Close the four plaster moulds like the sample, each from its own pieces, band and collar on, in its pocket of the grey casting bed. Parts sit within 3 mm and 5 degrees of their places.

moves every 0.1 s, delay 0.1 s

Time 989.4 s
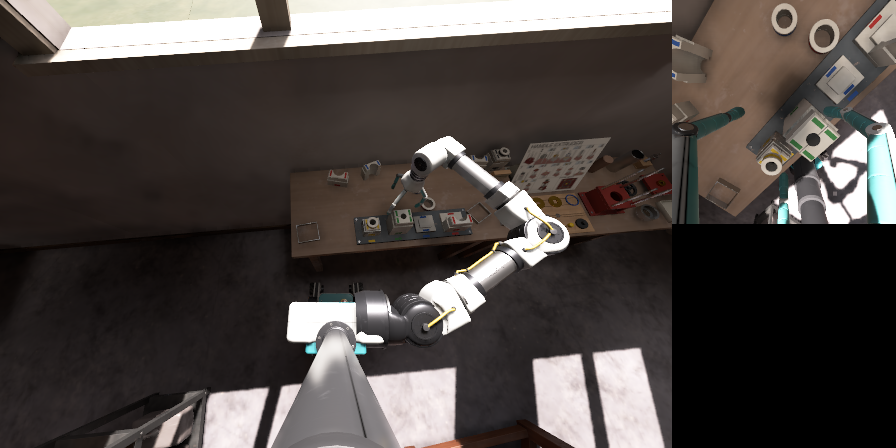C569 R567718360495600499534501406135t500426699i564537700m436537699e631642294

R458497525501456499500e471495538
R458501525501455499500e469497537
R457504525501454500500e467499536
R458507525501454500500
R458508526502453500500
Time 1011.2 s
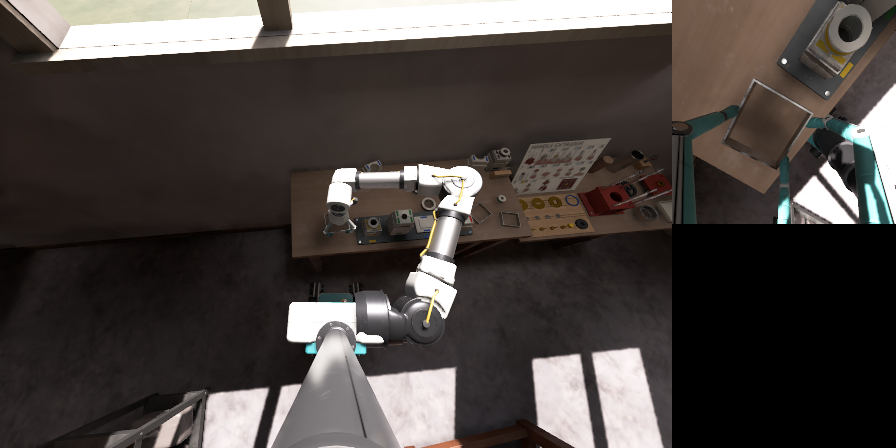C569 R506735335499600500517500402094t500421698i535521699m465521699e589642332

R574464504500501499500e569489450
R574466504499502499500e566491445
R574470504
R575473504
R575477504500501499500
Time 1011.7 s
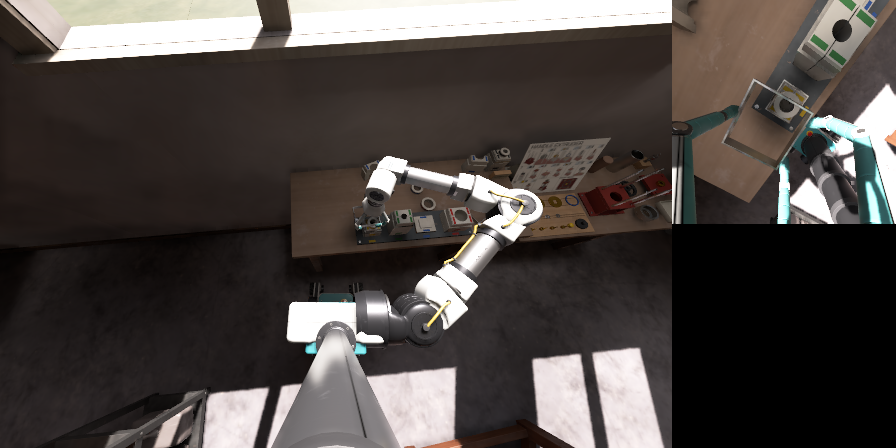C569 R537722338499600500516500401094t500421698i535521699m465521699e618638311

R575481504
R574486504500501499500
R575491504500501499500e532511441
R575496504500501499500
R575499504500501499500
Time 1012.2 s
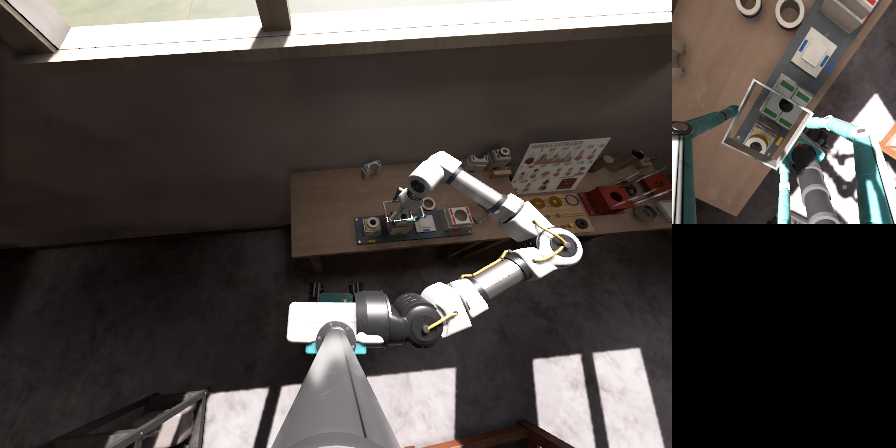C569 R569716341499600500514500401094t500421698i535521699m465521699e636641286

R574502504500501499500
R575504504
R575506504500501499500
R575508503500502499500
R575509503
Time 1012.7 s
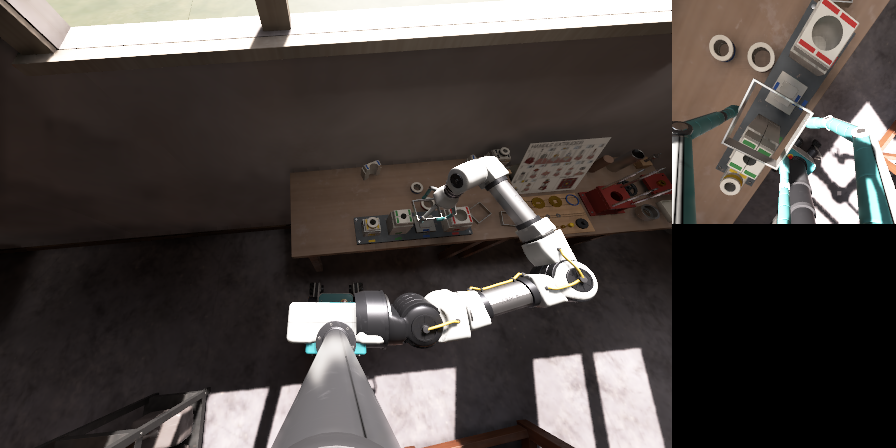C569 R600718343499600499513499401094t500421698i535521699m465521699e643647267

R575510504
R574510504501501499500
R569511504
R562511503501501499500
R550511502
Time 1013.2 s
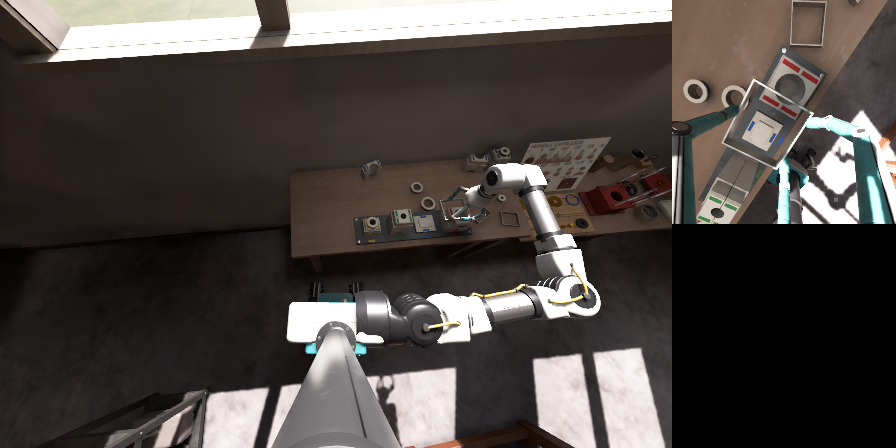C569 R631723346499600499511499401094t500421698i535521699m466521699e644651258

R538511501
R523511500
R511510500
R503510499
R500509499
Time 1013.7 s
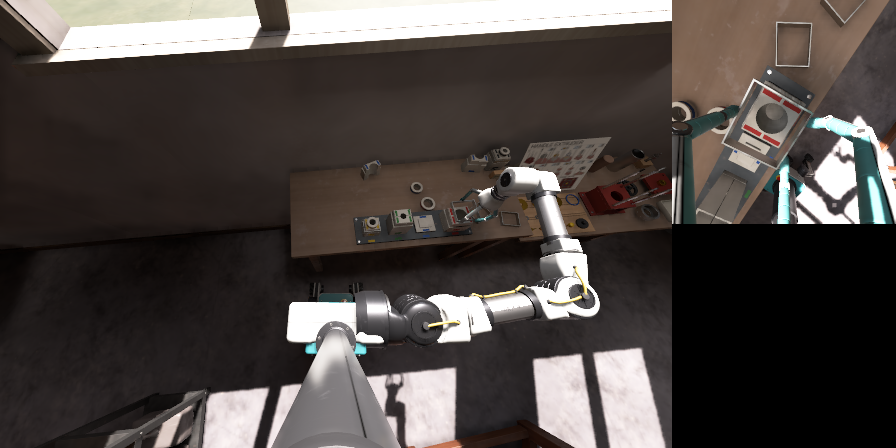C569 R644728346499600499511499401094t500421698i535521699m466521699e644652257

R499509499
R498508499
R498506499
R498504499
R498502499
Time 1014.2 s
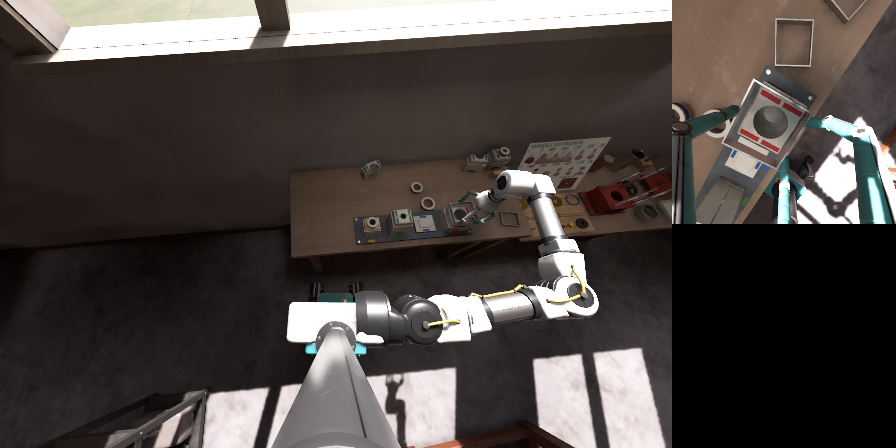C569 R644732347500600500511500401094t500421698i535521699m465521699e644652257

hold
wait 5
R499497498
hold
hold
hold
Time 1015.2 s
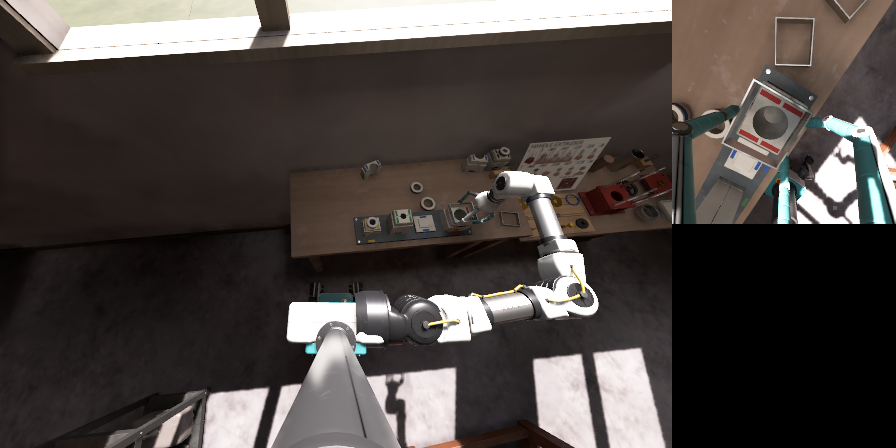C569 R644733346500600500511500401094t500421698i535521699m465521699e644653257

hold
R499498498500501500500
R499498497
R499500497
R499502497500501500500
R499504498
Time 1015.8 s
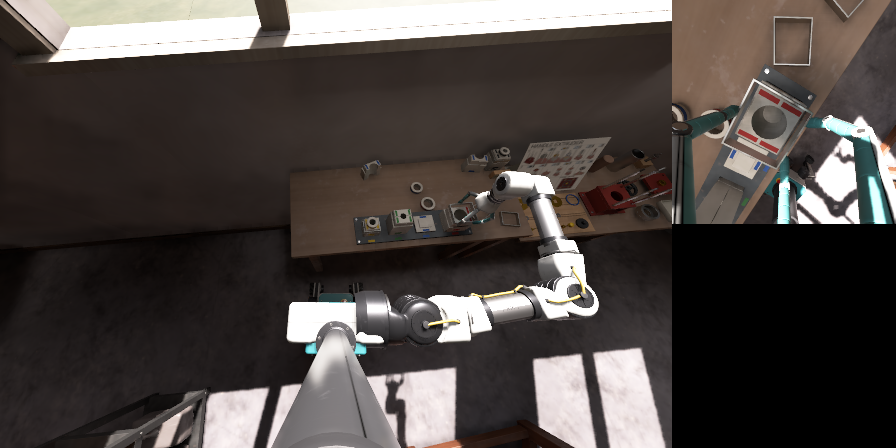C569 R644733346500600499510499400094t500421698i535521699m465521699e644653257

R499505498
R499505499
R498505499
R498505499
R498505499
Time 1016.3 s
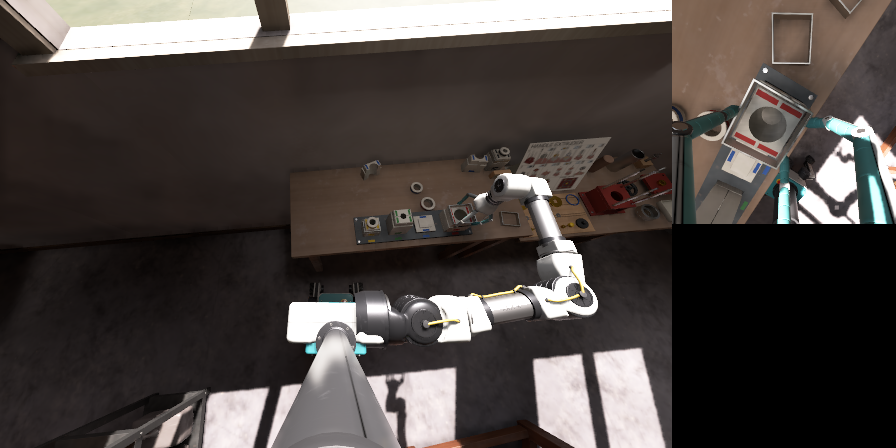C569 R644736346500600499509499400094t500421698i535521699m465521699e644653257

R499505499
R499505499
R499505499e501498502
R499505499e501498502
R499505499e501499502
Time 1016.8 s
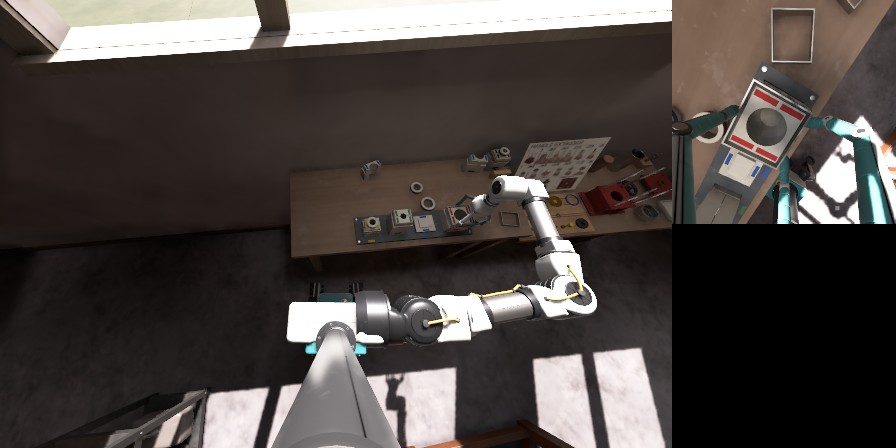C569 R644740346500600499509499400094t500421698i535521699m465521699e644654257

R499506499e500500502
R499506499
R499505499
R499505498
R499504499
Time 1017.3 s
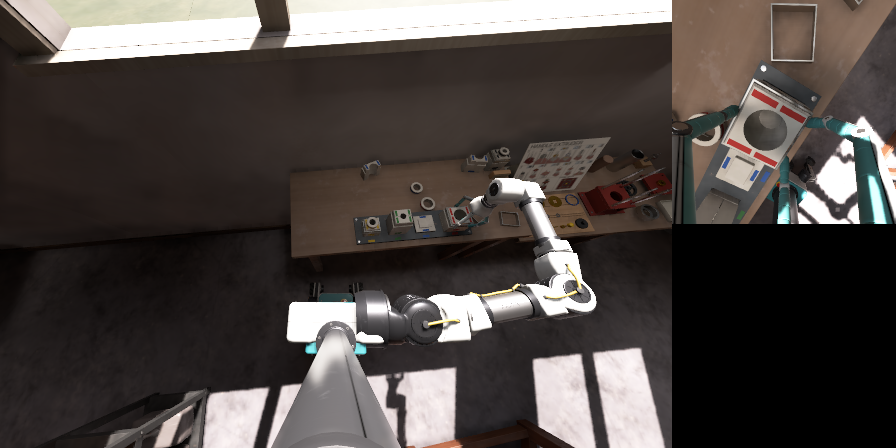C569 R644743346500600499509499400094t500421698i535521699m465521699e644653258

hold
hold
Rt500494500i504502500m496502500
Rt500492500i521512500m479512500
Rt500492500
Rt500493500i521512499m479512499
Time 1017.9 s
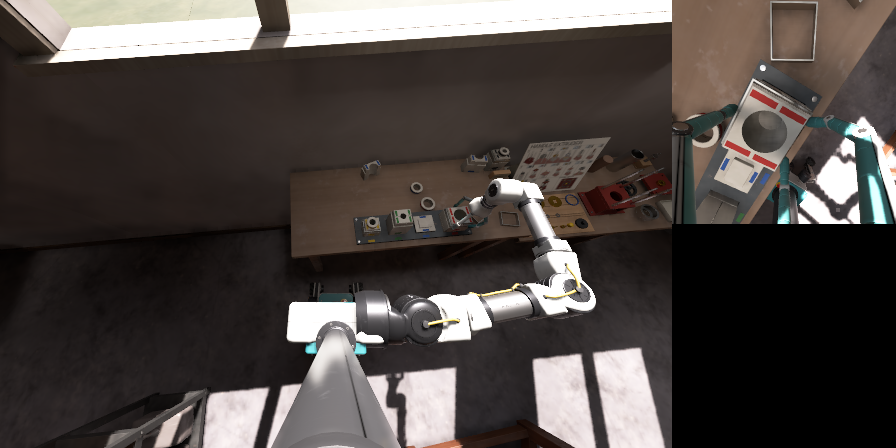C569 R644744346500600499509499400108t500416698i542525700m458525700e644653258

Rt500496501i509505500m491505500
Rt500500501i502501500m498501500
Rt500503501i498498500m502498500
Rt500503501
Ri499499500
hold
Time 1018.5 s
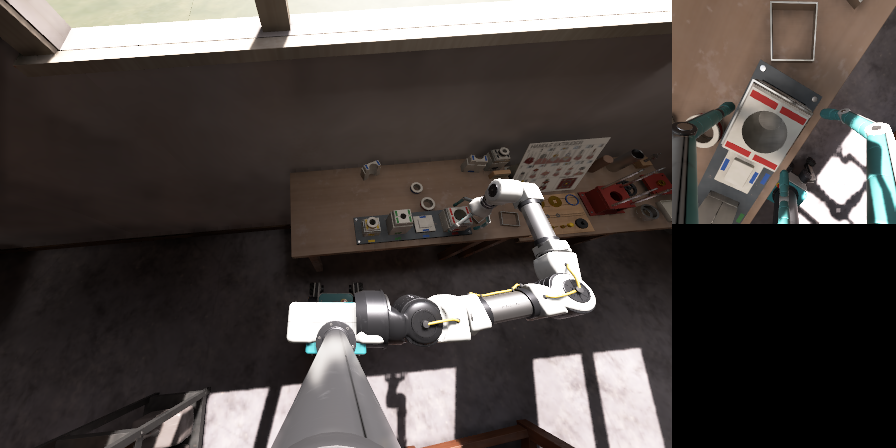C569 R644744346500600499509499400137t500412699i559534699m441534699e644653258

hold
R498491498
R498484498
R498475499
R497472499
R492471498500502499500
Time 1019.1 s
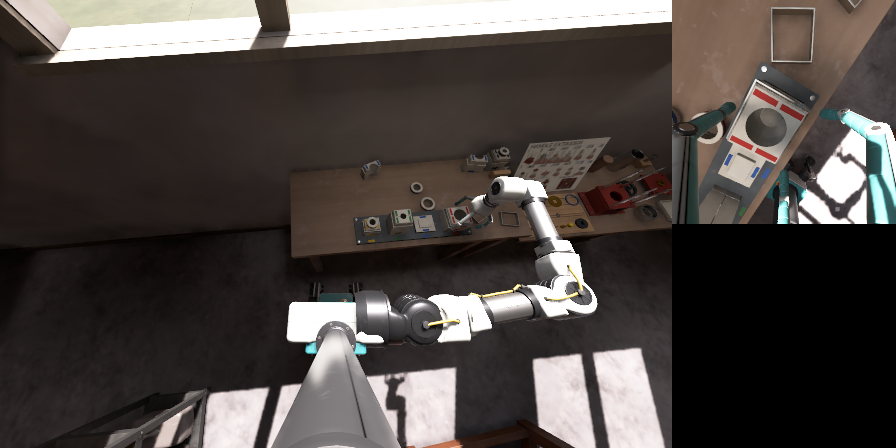C569 R644739346500600500509500400136t500412699i559534699m441534699e644653257

R485474496500504499500
R473478495500507499500
R465484494500509500500
R468489495500508500500
R478493496500506500500
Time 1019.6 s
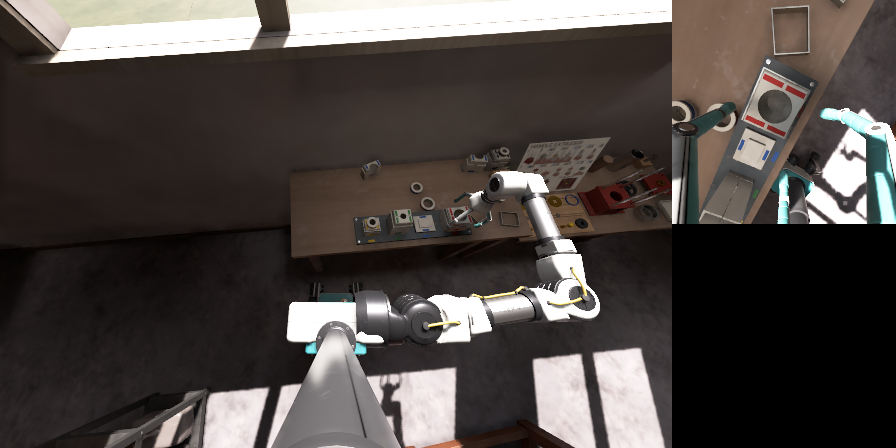C569 R636730345501600500501500400136t500412699i559534699m441534699e645652256

R488496497
hold
hold
hold
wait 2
B501496500
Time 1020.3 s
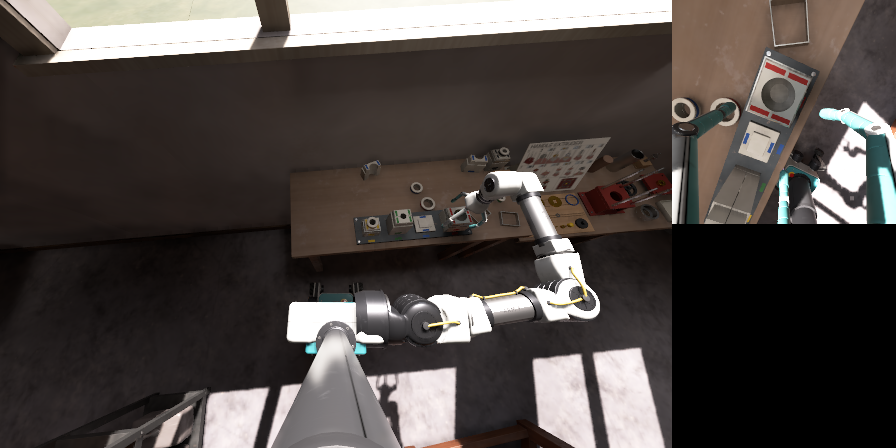C569 R632729344501600500497500400136t500412699i559534699m441534699e645652256

B501489500
B502481500
B503473500
B504466500
B504460500
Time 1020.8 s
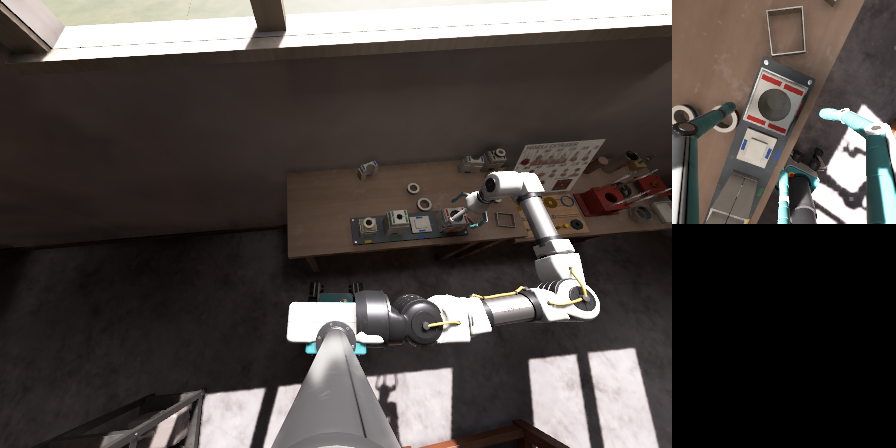C569 R635729344501600500497500400136t500412699i559534699m441534699e648652256

B505455500
B506450500
B506447500
B506444500
B507441500
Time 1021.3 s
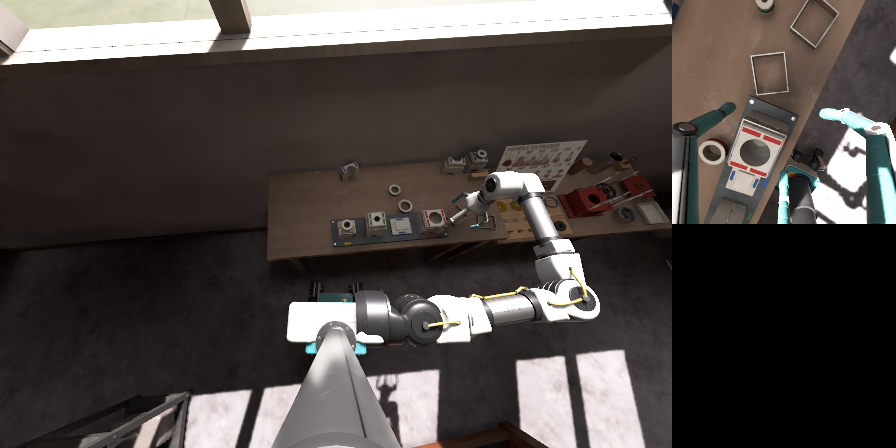C569 R634729344500600500497500400136t500412699i559534699m441534699e647652255

B507440500
B506441500
B506442500
B506444500
B506447500
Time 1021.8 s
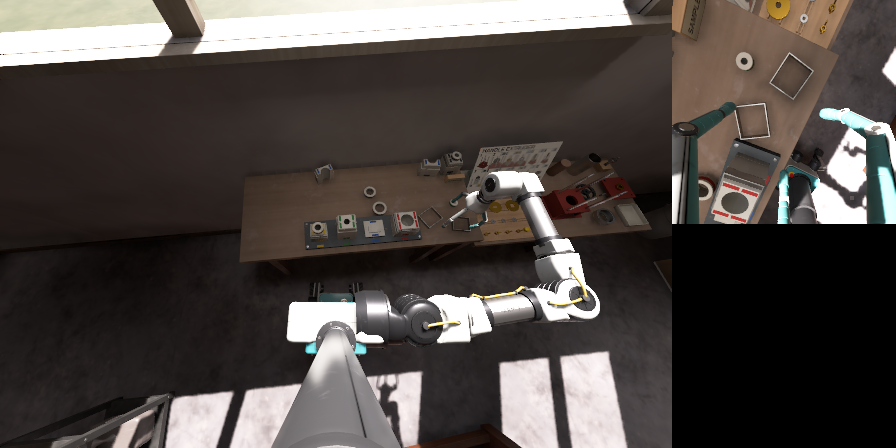C569 R632729344500600500497500400136t500412699i559534699m441534699e645652256

B506451500
B505456500
B504462500
B504468500
B503475500
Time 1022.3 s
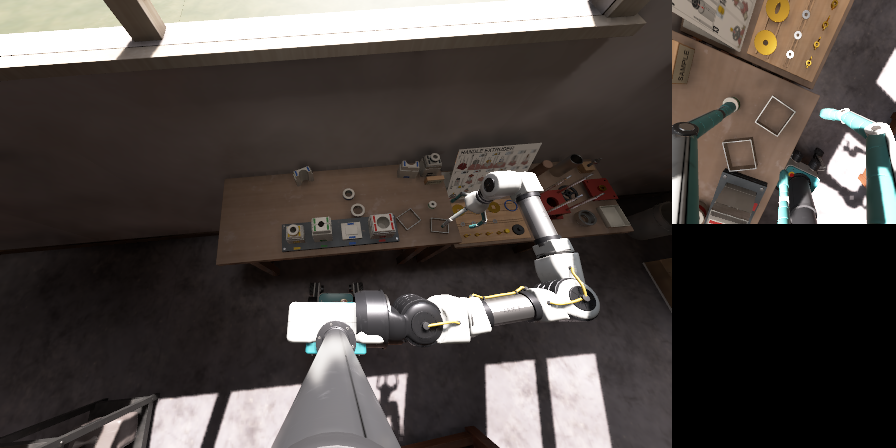C569 R631729344500600500497500400136t500412699i559534699m441534699e643652256

B502483500
B501491500
hold
hold
hold
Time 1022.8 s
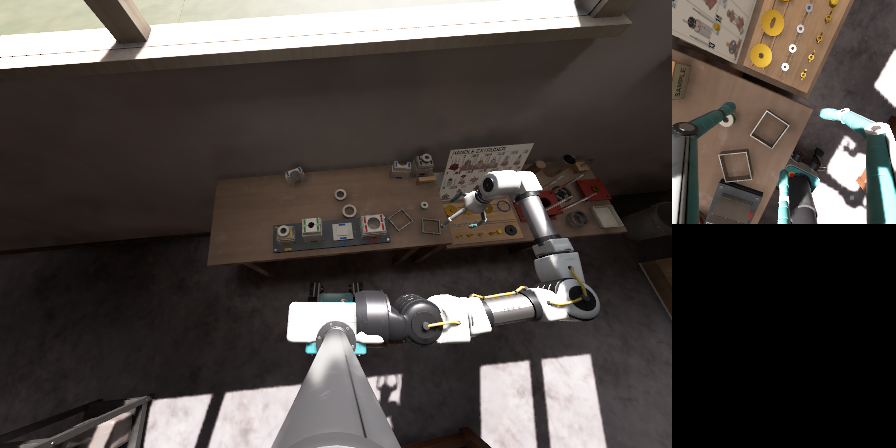C569 R630729344500600500497500400136t500412699i559534699m441534699e642652256

hold
hold
R497506498
R491512498500502500500
R477519496500504500500
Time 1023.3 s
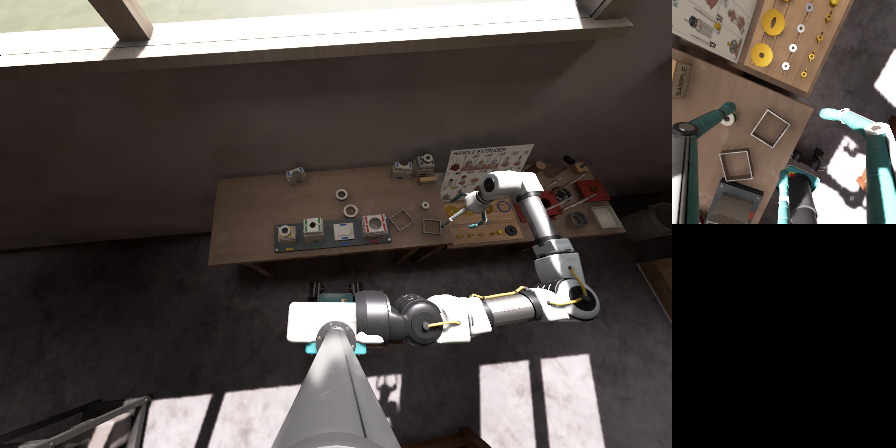C569 R632729344501600500497500400136t500412699i559534699m441534699e645652256

R466524495500506500500
R464528494501506501500
R469530495501505501500
R481531496
R490532498
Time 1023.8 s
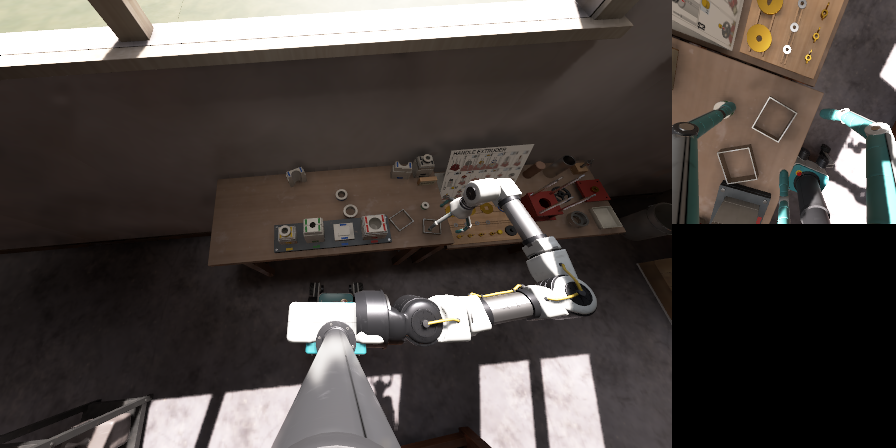C569 R621740343500600500490500400136t500412699i559534699m441534699e645653258

R496531498
R498528499
R499524499
R499518499
R499511499
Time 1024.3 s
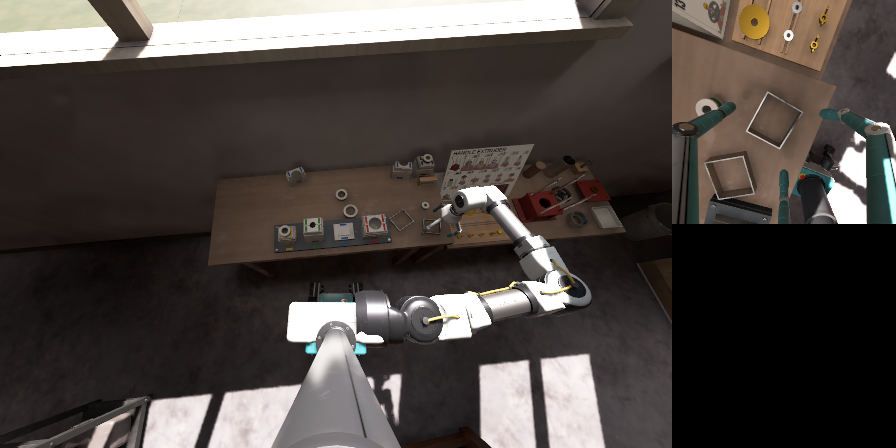C569 R618753342500600500489500401136t500412699i559534699m441534699e644655261

hold
hold
hold
hold
R498501498
R498504498
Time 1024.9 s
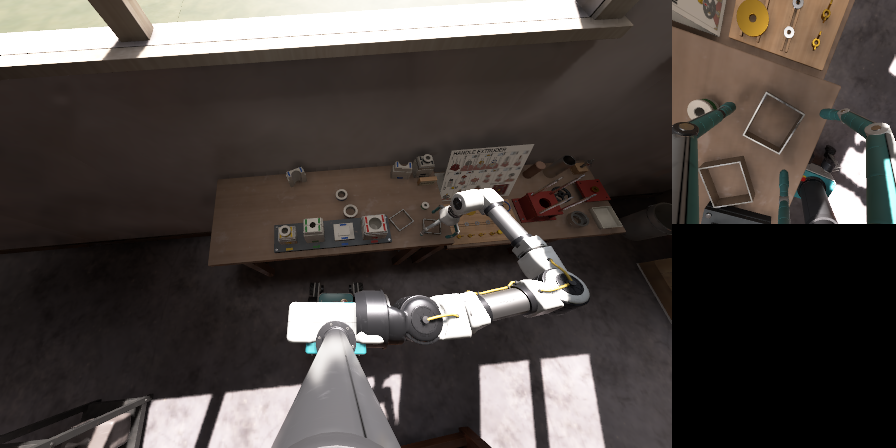C569 R618756342500600500489500401136t500412699i559534699m441534699e644655261

R498510498
R498514499499500499500
R499514499
R499511500
R499506499
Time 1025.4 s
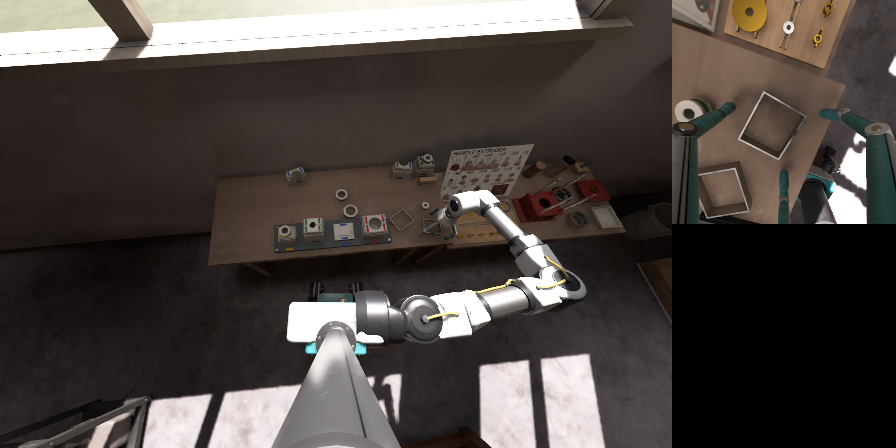C569 R618761342500600499489499401136t500412699i559534699m441534699e644656263

hold
hold
R499499499
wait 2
Rt500514502i479488501m521488501
Rt500515502
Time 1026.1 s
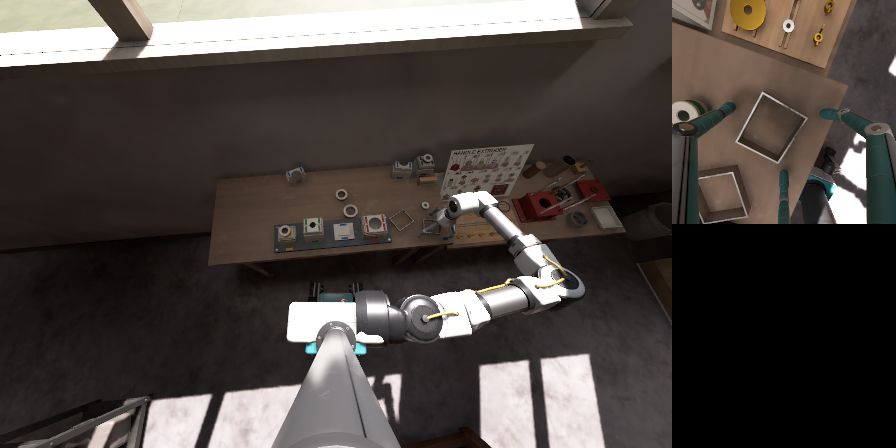C569 R618762342500600499489499401134t500413700i558533699m442533699e644656264

Rt500513501i480489500m520488500
Rt500511499i485491499m515491499
Rt500510499
Rt500510499i493496500m507496500
Rt500512499i495496500m505497500
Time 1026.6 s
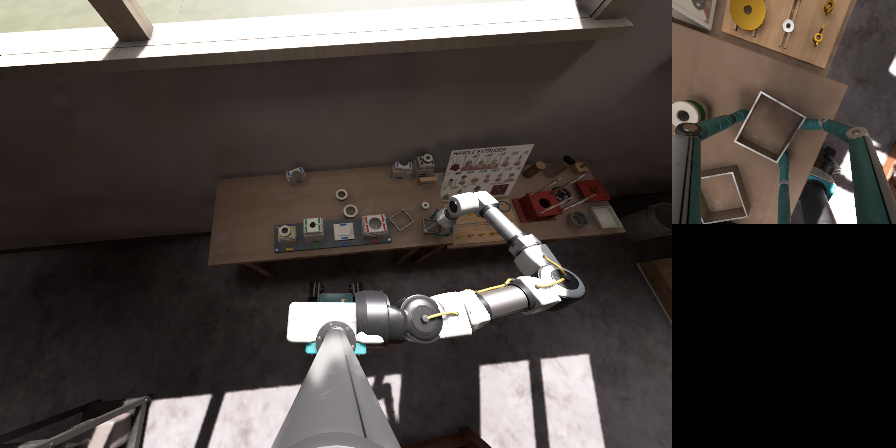C569 R618762342500600499489499401076t500434700i529517700m471517700e644656264

Rt500512499i494494500m506495500
Ri493492498m506492498
Ri492489498m506489498
Ri492487496m506487497
Rt500511500i493485496m505486497
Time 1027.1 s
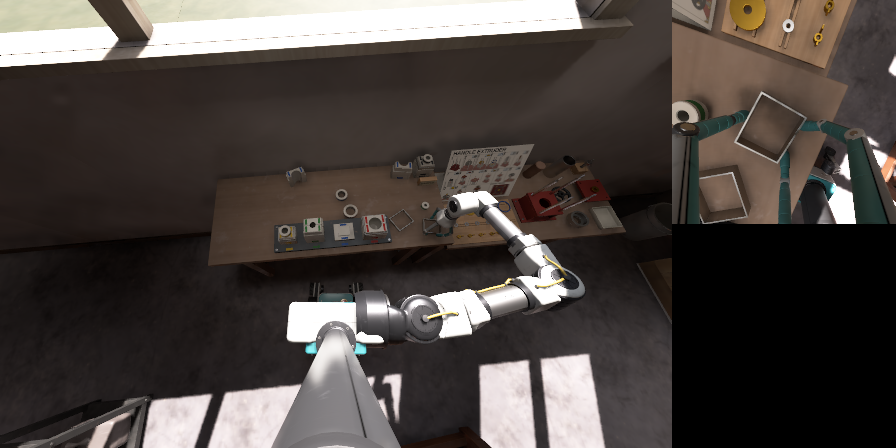C569 R618762342500600499489499401072t500435699i526517700m473517700e644656264

hold
hold
R498491499
R497482499
R490472498
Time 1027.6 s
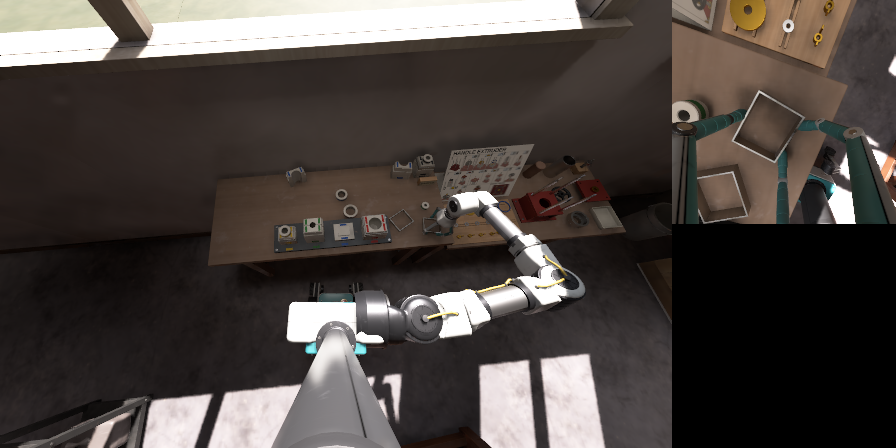C569 R618762342500600499489499401072t500432698i525514699m473513699e643656263

R481464497501499500500
R466461496
R452460495500498500500
R439462494
R430463493500497500500
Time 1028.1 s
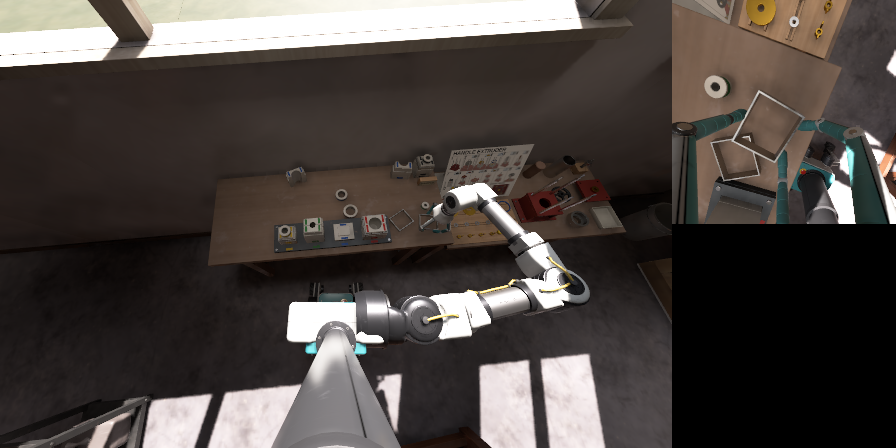C569 R606747341500600500491500400072t500432698i525514699m473513699e644655262

R425464493500497500500
R424466492500496500500
R423468492
R424471492499497501500
R424473492499497501500
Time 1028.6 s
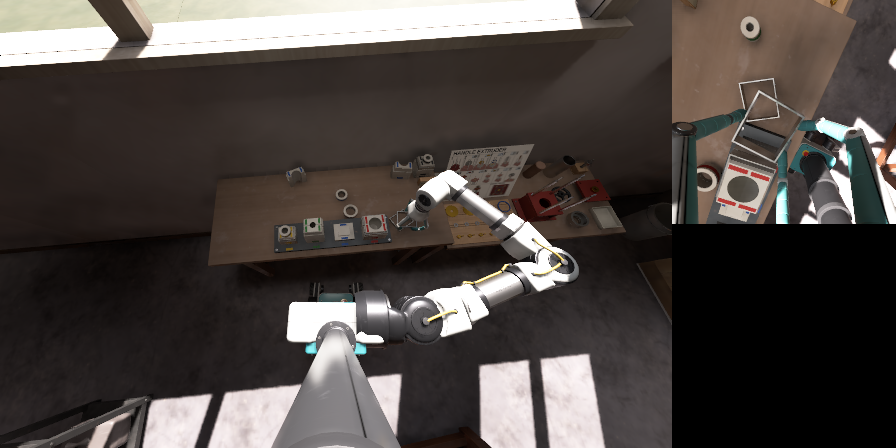C569 R576734338501600500495500400072t500432698i525514699m473513699e640652276

R424475492500497501500
R424478492500497500500
R423480492500497500500
R423482492500496500500
R423484492e448460554
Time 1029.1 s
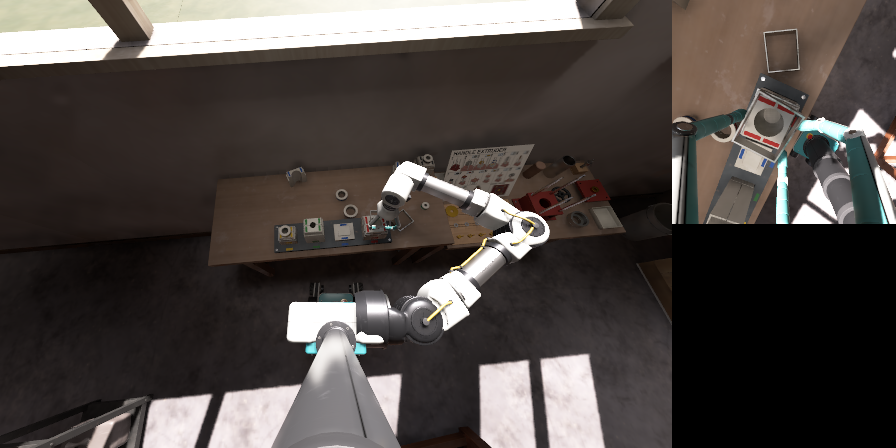C569 R545724335501600500499500400072t500432698i525514699m473513699e628649300

R424485492500497501500
R425486493500497500500
R425488492500497501500
R424489492500497501500
R424490492500497501500e434490534
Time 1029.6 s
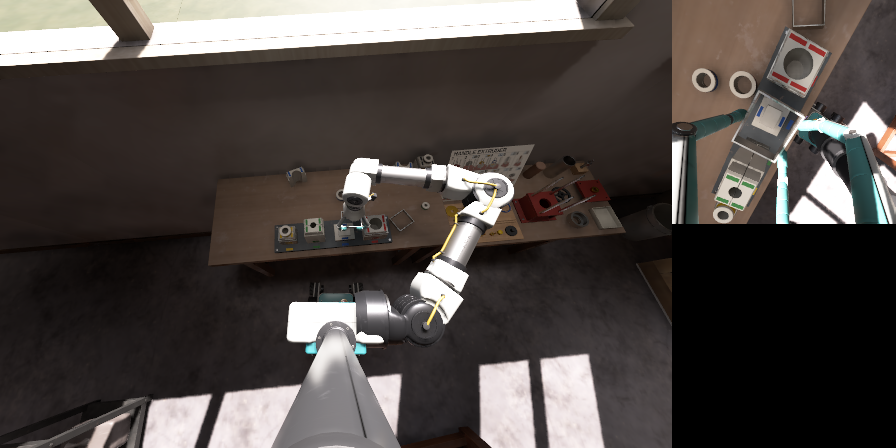C569 R514719332501600500504500400072t500432698i525514699m473513699e603637323

R424491491500497500500
R428492492500497500500
R433494492500497501500
R446496494
R460498495501498501500
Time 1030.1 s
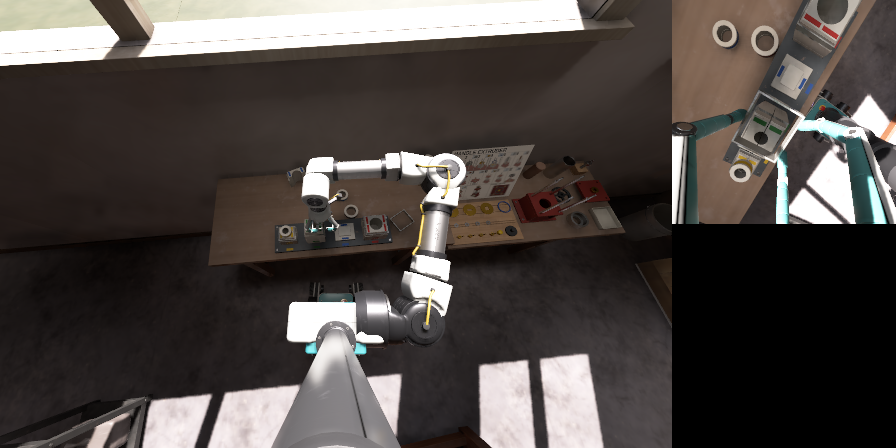C569 R485716329501600499508499400072t500432698i525514699m473513699e574634336

R476500497
R487502498
R495505498
R498507498
R499508499
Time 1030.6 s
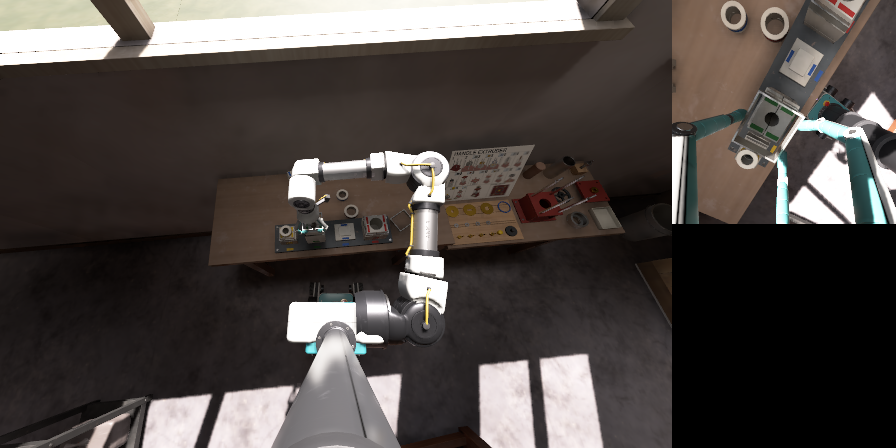C569 R477717329501600500510500400072t500432698i525514699m473513699e564634338

R499507499
R499507499
R499505499
R499503499
R499501499
